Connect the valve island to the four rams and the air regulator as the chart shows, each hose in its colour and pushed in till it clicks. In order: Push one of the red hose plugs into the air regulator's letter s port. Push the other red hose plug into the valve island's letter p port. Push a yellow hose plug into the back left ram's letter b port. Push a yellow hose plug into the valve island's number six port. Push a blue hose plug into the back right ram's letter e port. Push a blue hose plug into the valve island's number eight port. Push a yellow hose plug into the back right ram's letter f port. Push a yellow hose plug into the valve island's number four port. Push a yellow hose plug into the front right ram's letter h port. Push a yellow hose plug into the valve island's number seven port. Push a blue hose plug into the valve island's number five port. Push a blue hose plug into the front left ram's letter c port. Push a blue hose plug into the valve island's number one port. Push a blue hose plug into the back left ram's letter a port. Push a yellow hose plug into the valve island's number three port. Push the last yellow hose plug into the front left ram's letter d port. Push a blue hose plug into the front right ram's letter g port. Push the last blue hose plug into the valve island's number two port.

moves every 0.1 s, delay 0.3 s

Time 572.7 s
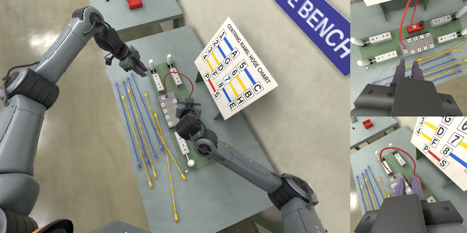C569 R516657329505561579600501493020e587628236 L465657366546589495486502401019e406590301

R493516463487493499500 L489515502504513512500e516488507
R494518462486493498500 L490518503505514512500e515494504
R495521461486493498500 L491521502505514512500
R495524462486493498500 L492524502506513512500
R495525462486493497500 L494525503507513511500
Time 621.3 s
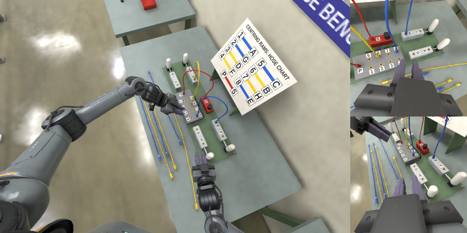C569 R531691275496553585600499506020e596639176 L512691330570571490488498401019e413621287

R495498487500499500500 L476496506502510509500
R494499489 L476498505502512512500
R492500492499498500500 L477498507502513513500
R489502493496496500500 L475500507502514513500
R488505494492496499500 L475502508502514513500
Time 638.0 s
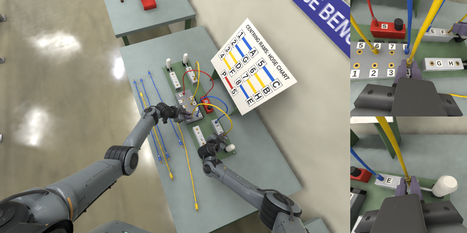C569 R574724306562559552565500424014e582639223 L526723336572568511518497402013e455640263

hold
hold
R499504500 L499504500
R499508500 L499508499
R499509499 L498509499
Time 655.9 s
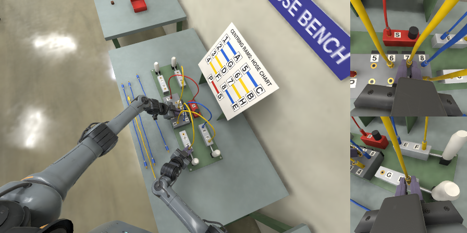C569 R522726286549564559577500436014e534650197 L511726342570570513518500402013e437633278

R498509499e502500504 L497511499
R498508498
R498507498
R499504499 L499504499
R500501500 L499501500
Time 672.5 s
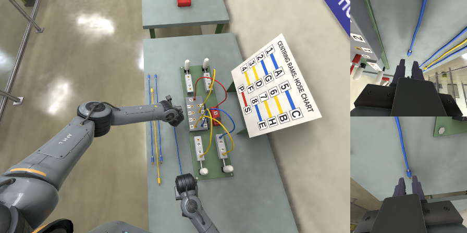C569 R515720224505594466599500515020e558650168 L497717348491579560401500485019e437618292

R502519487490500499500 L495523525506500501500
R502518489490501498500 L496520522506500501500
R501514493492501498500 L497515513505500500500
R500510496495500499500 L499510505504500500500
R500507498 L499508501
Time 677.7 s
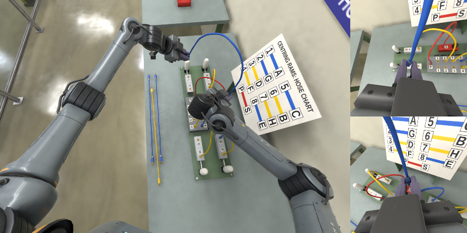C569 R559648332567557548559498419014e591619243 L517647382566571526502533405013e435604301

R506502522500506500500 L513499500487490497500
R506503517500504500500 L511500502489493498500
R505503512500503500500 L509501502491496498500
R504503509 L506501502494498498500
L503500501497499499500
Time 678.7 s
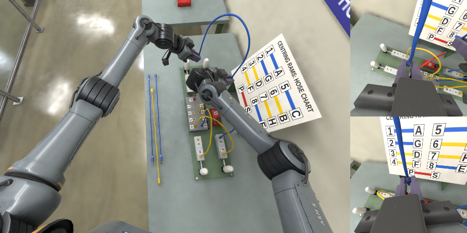C569 R564649351577553536543498410014e575610258 L529647381568571519527500404013e447599302

hold
hold
B497506500
B492518500
B487532500
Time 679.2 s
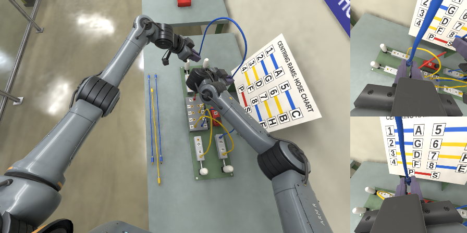C569 R564649351577553536543498410014e575610258 L529647381568571519527500404013e447599302

R496501500 B482543500
B479549500
B479550501
B481545501
B485536500
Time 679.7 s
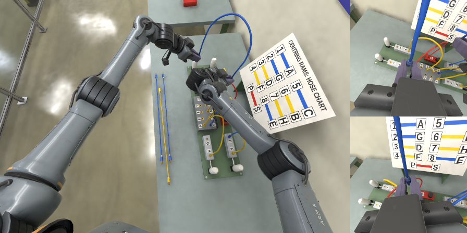C569 R564649351577553536543498410014e578610258 L529646381568571519527500404013e450599302

B491523500
hold
hold
hold
hold
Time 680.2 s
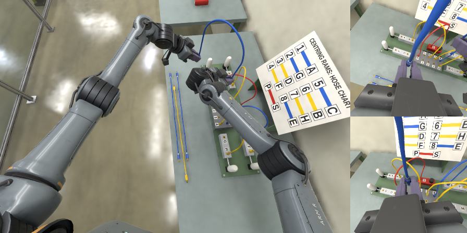C569 R564649351577553536543498410014e575610258 L528647381568571519527500404013e448599302

hold
hold
hold
hold
hold
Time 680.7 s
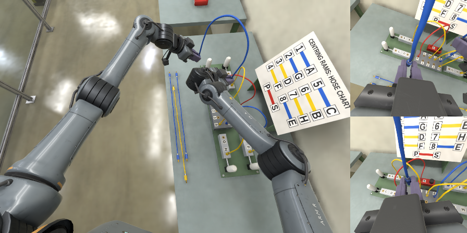C569 R564649351577553536543498410014e575610258 L529647381568571519527500404013e447599302

hold
hold
R500503500 L500503500
R500508500e500508500 L500508500e500508500
R500514500e500515500 L500514500e500515500
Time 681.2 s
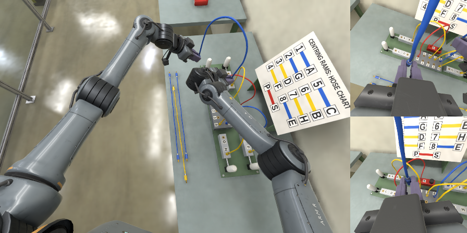C569 R564649351577553536543498410014e575610258 L529647381568571519527500404013e447599302

R500518499e500519500 L500519499e500519500
R500522500e499520500 L500522500e500520500
R500525500e499521500 L500524500e500521500
R500522500e500521500 L500522500e500520500
R500521500e500521500 L500521500e500521500
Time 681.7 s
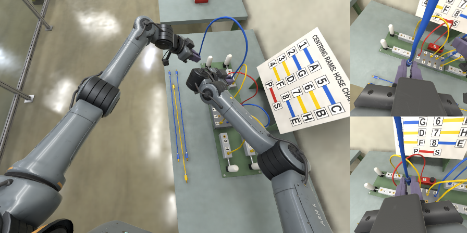C569 R564649351577552536543499410014e575609258 L529647381568571519527500404013e447598302

R500521500e500521500 L500520501e500521500
R499521500e500521500 L500520500e500521500
R499520500e500521500 L500520500e500521500
R500520500e500520500 L500521500e500521500
R501520500e500520500 L500521500e500521500
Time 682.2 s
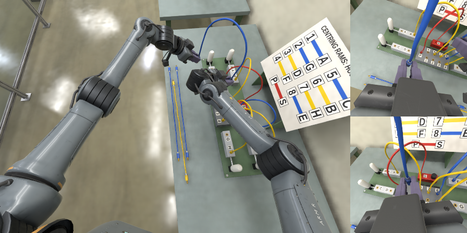C569 R564651351577553536543498410014e574610258 L529648381568571519527500404013e447598302

R500520500e500520500 L500520500e500521500
R500520500e500520500 L500519500e500520500
R500519500e500519500 L500519500e500519500
R500519500e500519500 L501519500e500519500
R500518500e500519500 L500518500e500519500
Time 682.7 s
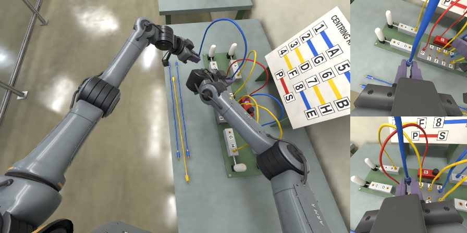C569 R564651351577553536543498410014e574610258 L529648381568571519527500404013e447598302

R500519500e500519500 L500518500e500519500
R500518500e501519500 L500518500e500519500
R500515500e501519500 L500515500e499519501
R500509500e502514501 L500509500e499514501
hold
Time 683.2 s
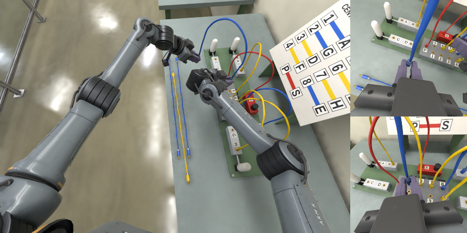C569 R564651351577553536543498410014e574610258 L529648381568571519527500404013e448598302

hold
hold
hold
hold
R505507503 L501504500
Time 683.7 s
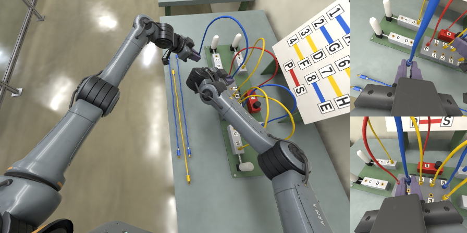C569 R564648351577553536543498410014e575610258 L529646381568571519527500404013e447599302

R510515506 L502506500
R514521507 L503507500
R516524508 L503507500
R516522508 L503508500
R513519507 L504509501
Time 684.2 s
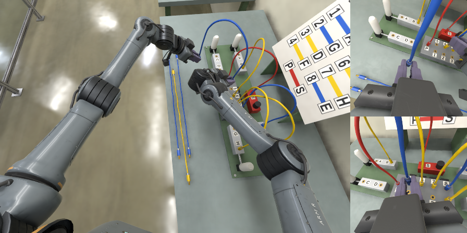C569 R567653353577552536543498410014e574611258 L529648381568571519527500404013e448599302

R510514506 L505509501
R508510504 L505507500
hold
R501502500
R500500500
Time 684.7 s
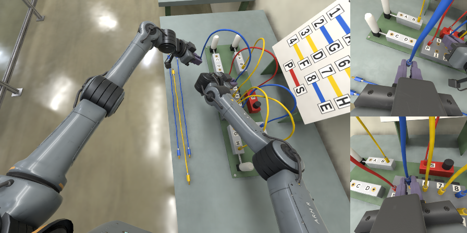C569 R575663357577552536543498410014e572612258 L532653381568571519527500404013e451598302

hold
hold
hold
hold
hold
R500506500
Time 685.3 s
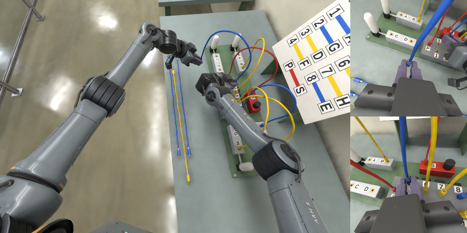C569 R575664357577553536543498410014e572612258 L532653381568571519527500404013e451598302

R500511501
R499512500
R499510500
R500507500
R500505500
R499505501
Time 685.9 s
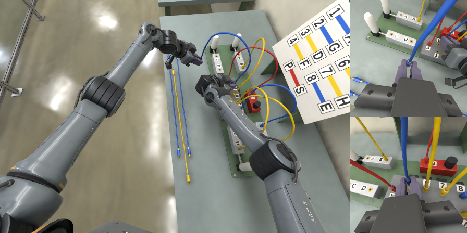C569 R575668357577553536543498410014e569612258 L532653381568571519527500404013e451598302

R500505500
R500503500
hold
hold
R499504500
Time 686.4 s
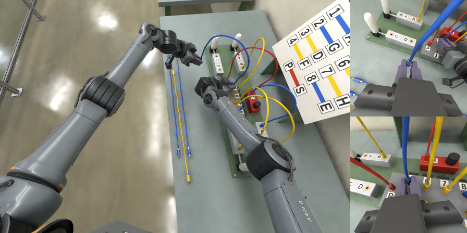C569 R575671357577552536543498410014e567613259 L532653381568571519527500404013e451598302

R499508500
R498510499
R498510499
R498511499
R498511499 L499501500
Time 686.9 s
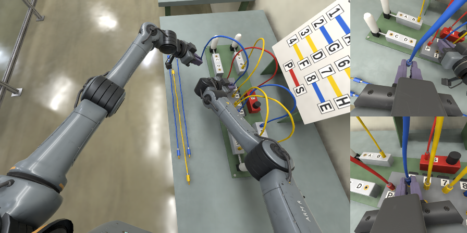C569 R575672357577552536543498410014e566613259 L532653381568571519527500404013e451598302

R498509499
R498508499
R499505499
R500502500
R500501500
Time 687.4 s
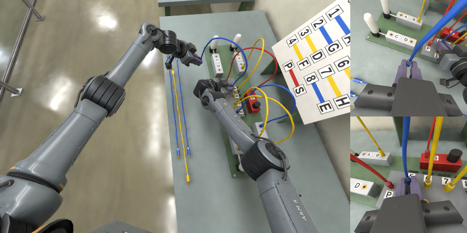C569 R575674357578551536543499410014e564613259 L532653381568571519527500404013e451598302

R500500500
hold
hold
hold
hold
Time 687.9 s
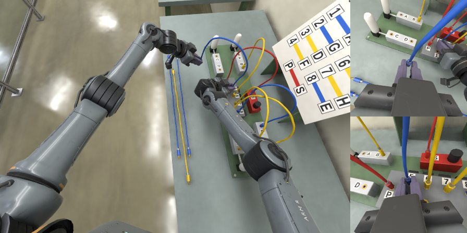C569 R575674357577552536543498410014e565614259 L532653381568571519527500404013e452598302

hold
R500500500499500500515
R500500500499500500506
hold
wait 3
R495496497
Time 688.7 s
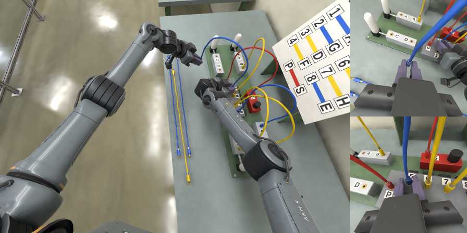C569 R575674357577553536543498410028e565613259 L532653381568571519527500404013e452598302

R486490493
R480483489500497500500
R477477485500493500500
R480476484500488500500
R485478486500484501500
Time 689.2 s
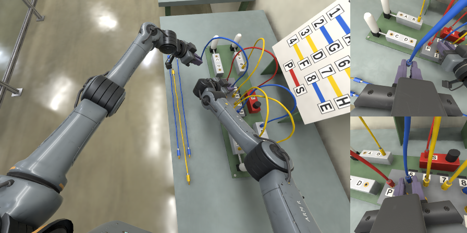C569 R572672356577553536543498410020e567614258 L532653381568571519527500404013e452598302

R489480487500483501500
R491481488500483500500
R492482488500483500500
R492482487500483500500
R494482486500483500500
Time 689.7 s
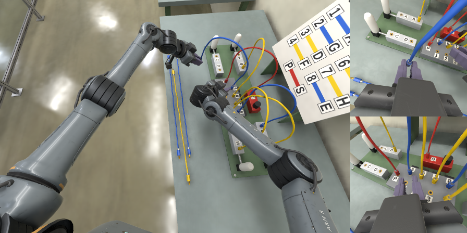C569 R562659348566554553564499423020e585614251 L532653381568571519527500404013e452598302

R494483487500482500500
R495485486500482501500
R495487485500483501500
R496488485501483500500e524493478
R496489485501482500500e524490478
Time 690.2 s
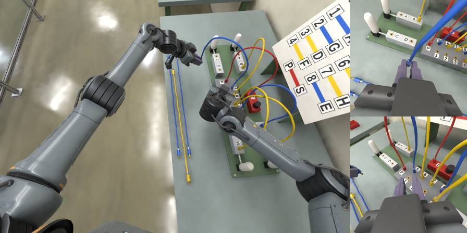C569 R558649340544554572585499448020e601612241 L532653381568571519527500404013e452598302

R496490484500483500500e522492477
R496493483500483500500
R495496483500482501500
R495498482500482501500
R495499482500484500500
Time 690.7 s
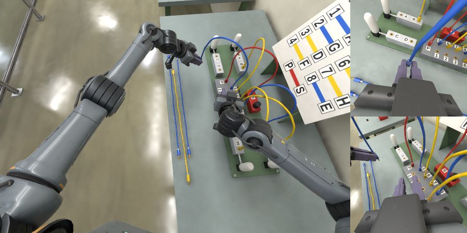C569 R556643332518553583598499479020e615609228 L532653381568571519527500404013e452598302

R495501484500486500500
R495502487500489500500
R497503490500492500500
R498502494500494501500
R499501498
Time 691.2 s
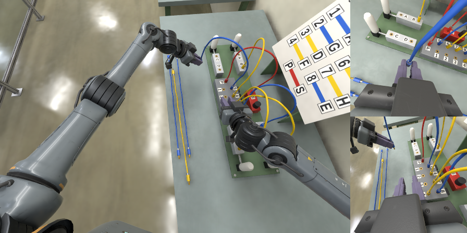C569 R553641322492553584600500510020e624603216 L532653381568571519527500404013e452598302

R500500500500500500500
hold
hold
R499500500
L499500500 B501499500
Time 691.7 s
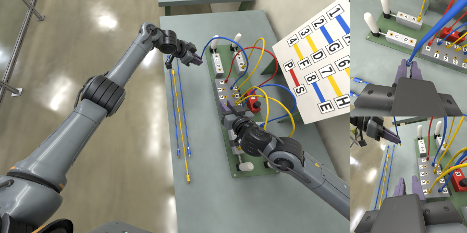C569 R552642319484553583598500518020e626601212 L532653381568571519527500404013e452598302

R497500500 L497500500 B501498499
R496500500 L496500500 B501497499
R495501500 L494500499 B502496499
R494501500500499500500 L493500499500499500500 B502495499
R493500500 L492500500 B503494498
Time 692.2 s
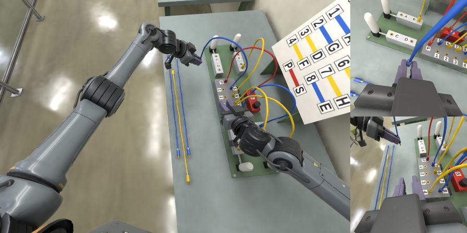C569 R551642319484553583598500518020e626602213 L531653381568571519527500404013e451598302

R491499499 L490499499 B503494497
R490500500 L489500499 B504493497
R488500500 L487500500 B504492497
R488500500500499500500 L486500500500499500500 B504491497
R487500500e496501509 L486500499 B505490497
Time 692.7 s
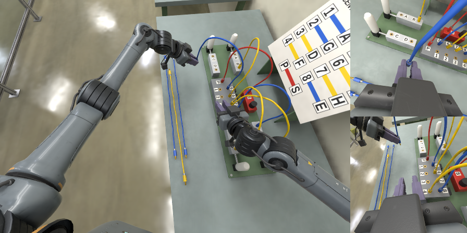C569 R547642319484553583598500519020e624603215 L526653380568571520528500404013e446602301

R486500499 L484501498 B505490497
R485499500500499500500 L484499499500499499500 B505489496
R483500499 L482500499 B506488496
R483501498 L482501498 B506488496
R483500500500499500500 L481500499500499500500 B506487496
